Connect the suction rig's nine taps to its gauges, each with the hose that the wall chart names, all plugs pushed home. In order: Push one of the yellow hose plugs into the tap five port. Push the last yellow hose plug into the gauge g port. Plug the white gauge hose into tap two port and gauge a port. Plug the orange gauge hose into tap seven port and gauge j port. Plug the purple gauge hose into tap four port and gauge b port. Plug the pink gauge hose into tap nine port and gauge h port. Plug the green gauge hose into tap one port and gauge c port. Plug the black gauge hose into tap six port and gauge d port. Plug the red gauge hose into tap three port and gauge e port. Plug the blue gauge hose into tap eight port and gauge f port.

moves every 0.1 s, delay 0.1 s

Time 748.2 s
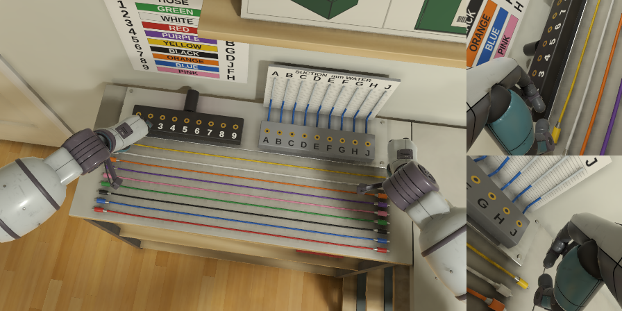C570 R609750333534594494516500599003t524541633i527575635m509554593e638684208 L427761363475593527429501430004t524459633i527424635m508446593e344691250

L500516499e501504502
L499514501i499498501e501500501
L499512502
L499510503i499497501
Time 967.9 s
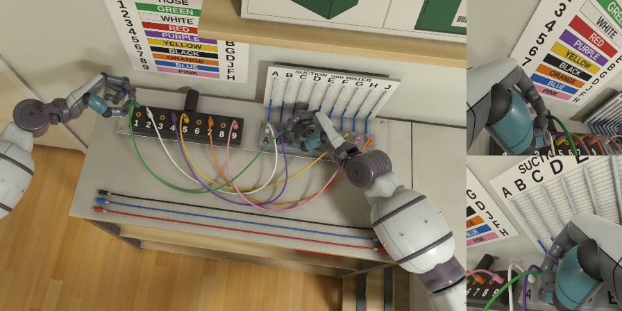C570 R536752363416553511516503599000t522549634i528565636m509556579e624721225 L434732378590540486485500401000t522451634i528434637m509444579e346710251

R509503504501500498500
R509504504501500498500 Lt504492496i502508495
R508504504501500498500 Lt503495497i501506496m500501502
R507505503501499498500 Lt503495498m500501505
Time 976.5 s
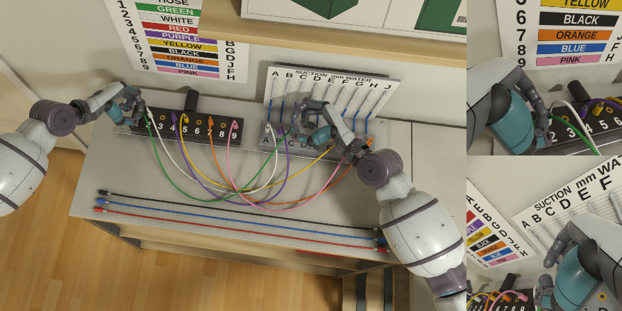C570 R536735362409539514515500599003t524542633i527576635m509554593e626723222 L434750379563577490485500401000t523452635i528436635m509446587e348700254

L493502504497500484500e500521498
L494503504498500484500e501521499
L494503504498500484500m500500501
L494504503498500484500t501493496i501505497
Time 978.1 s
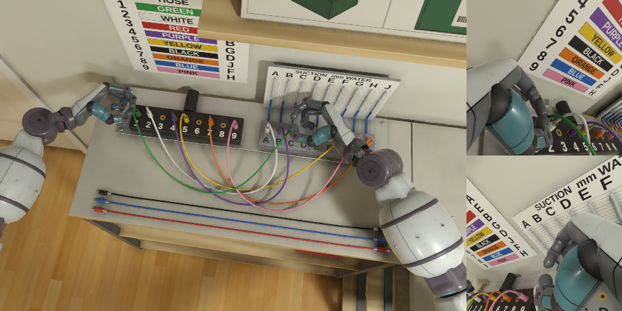C570 R536735362409539514515500599003t524542633i527576635m509554593e625723222 L430750381592537486485500401000t524452635i528436635m509446588e351724253

L502512501
L501510500
L501511500t498494497i500504498
L501512501m500500499
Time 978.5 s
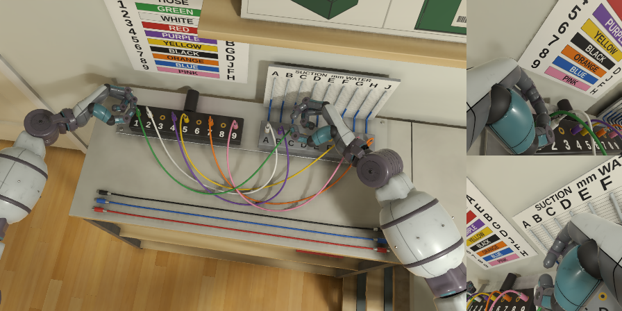C570 R536735361409539514515500599003t524542633i527575635m509554593e625723222 L430752381592537486485501401000t527451633i528436635m509446588e352726253

L501512501t498493497
L501513501t497492497i501505498
Lm500500499
Lt497491496i501506497
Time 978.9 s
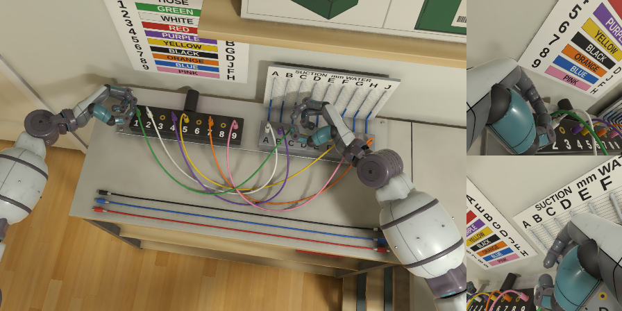C570 R536735361409539514515500599003t524542633i527575635m509554593e625723222 L430753381592537486485501401000t529451633i528436634m509446587e352726253

Li501507497m500500499
Lt497490496m500500499
L501512501i502508496
Lt497489495m500500499
L501509501m500500499
L501506501t497488494i500509495m500500499
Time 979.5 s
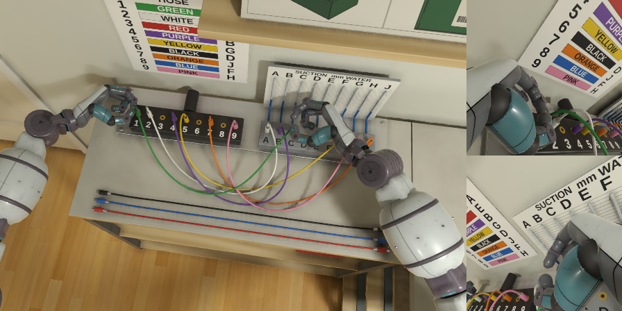C570 R536735361409539514515500599003t524542633i527576635m509554593e625723222 L430753381592537486485501401000t529451633i530436635m509446586e352726253

L502504501i500510495m500500499e502506500
L504503501t498487494m500500499e503508500
L505504501t499487493i502511494m500500499e503507500
L505505501m500500499e503507501
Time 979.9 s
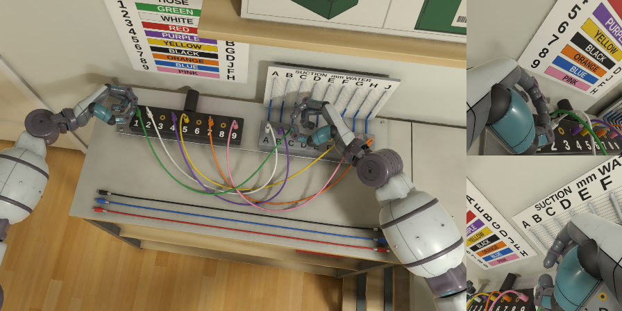C570 R536735362409539514515500599003t524542633i527576635m509554593e625723222 L431752382592537486485500401000t527450633i530436635m509446584e353728252

Lt499486493m500500499e502505500
Lt500486492i503512493
Lt500485492m500499499
Li503513493
Lt500484491i503513492m500500499
L502510500t500486492i503512493m500500497
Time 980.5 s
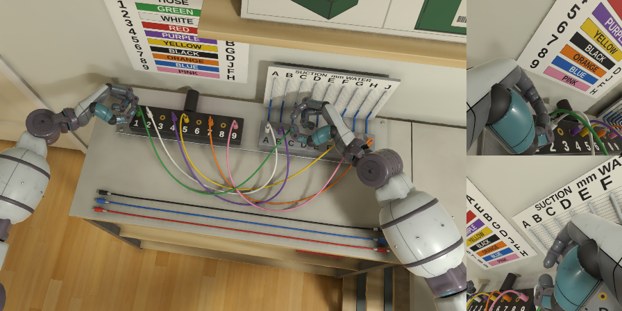C570 R536735362409539514515500599003t524542633i527575635m509554593e626723222 L431752382592537486485500401000t527450633i528436634m509445583e353728253

L502514500t499491495i502507496m500500496
L502516500t498496497i501503498
R500502502 L503516500m500499497
Lt498487492i502511493m500499499
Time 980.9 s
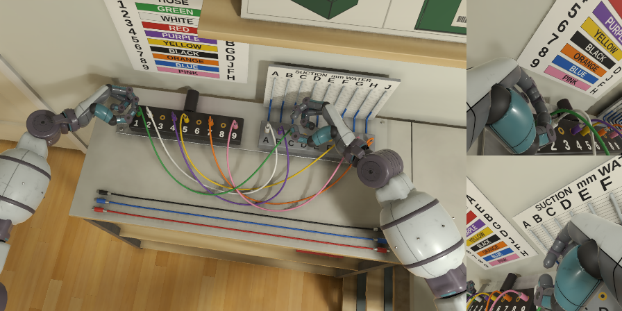C570 R536735361409539514515500599003t524542633i527576635m509554593e626723222 L431753382592537486485501401000t530451632i529435633m509445579e353729253

L502515500t498483490i503515491m500500501
Lt498482490
L502515501t498481490i504516491
hold
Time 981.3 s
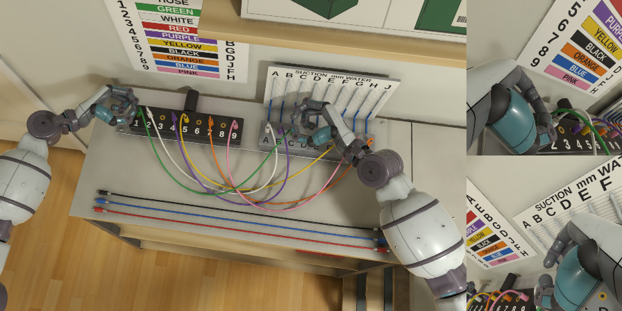C570 R536734361409539514515500599003t524542633i527576635m509554593e626723222 L431753381592537486485501401000t530450632i528436633m509445580e353730253

L502516501t498480489i504517490
Lt497480489m500500499
Lt497479489i504518490
hold
hold
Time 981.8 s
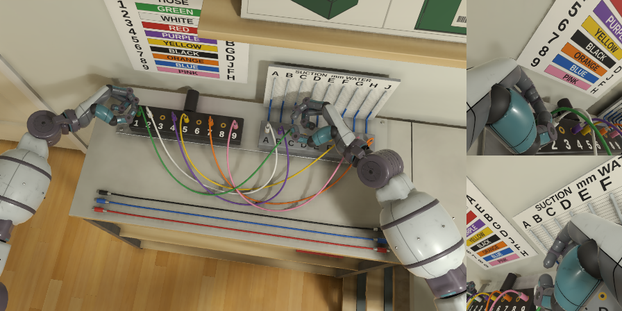C570 R536734361409539514515500599003t524542633i527576635m509554593e626723222 L431753382592537487485501401000t531449632i528436633m509445579e354730253

hold
L502511500
L502506500
L502504501
L500503501
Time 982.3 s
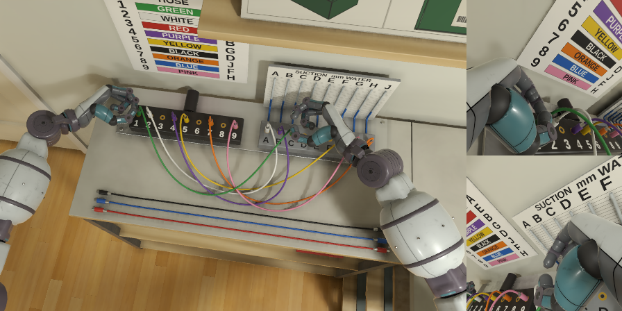C570 R536735362409539514515500599003t524542633i527576635m509554593e626723222 L431753382592537486485501401000t530449633i528436634m509445579e353729252

L499504501
L498504501
hold
hold
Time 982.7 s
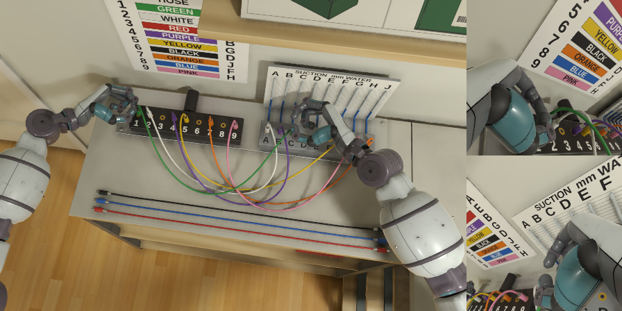C570 R536735362409539514515500599003t524542633i527576635m509554593e626723222 L430752382592537486485500401000t529449633i528436634m509445579e353729253

hold
Lt499480487
L500508501t498485490i503514491m500499497
L500514501t497489492i502510494
